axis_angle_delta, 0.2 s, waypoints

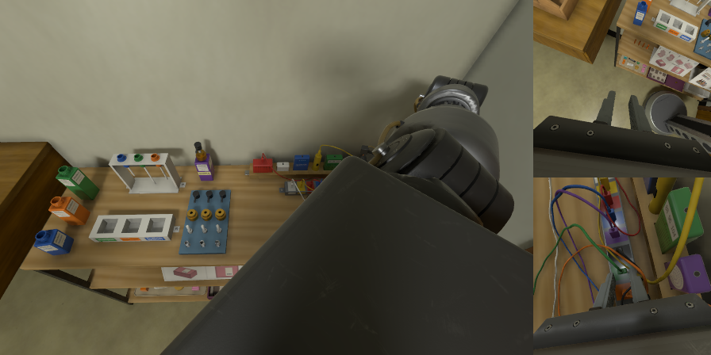R 212 -691 62, 36 34 -87, 69 -73 0, 25. L 454 533 357, 39 -30 -87, -60 -80 0, 25. Base. Head -48 53. Camera 100 -55 812, 40 -45 -80, -74 -67 0

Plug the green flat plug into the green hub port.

right position: -0.6 0.1 4.6; rotation: 0.68 -0.73 -0.02 0.2; gripper: 2.5
left position: 0.0 0.0 0.0
base: 0.0 0.0 0.0
head: 0.1 0.0
